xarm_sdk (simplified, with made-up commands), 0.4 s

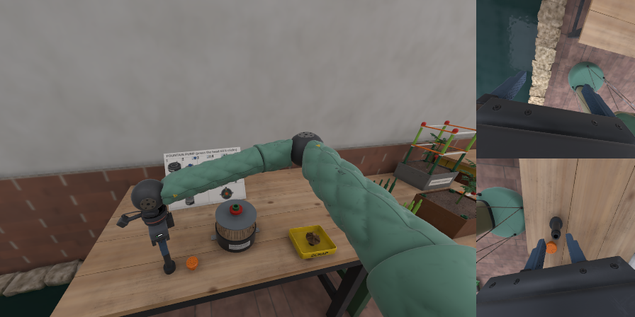R 566 145 130, -1 0 -100, 95 30 -1, 40. L 387 578 342, 0 0 -100, 0 -100 0, 110. Base. Camera 149 -14 636, 88 -20 -44, -21 -98 1
right.set_servo_cartesian([565.9, 145.5, 130.2, -179.7, -0.2, 107.4])
right.set_gripper_position(307)
left.set_servo_cartesian([386.6, 577.5, 342.4, -179.9, 0.1, 0.0])
left.set_gripper_position(850)
base.move(0.0, 0.0, 0.0)

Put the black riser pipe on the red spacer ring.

right.set_servo_cartesian([566.3, 146.0, 114.9, -179.7, -0.1, 107.4])
left.set_servo_cartesian([386.7, 577.7, 342.1, -179.9, 0.0, 0.0])
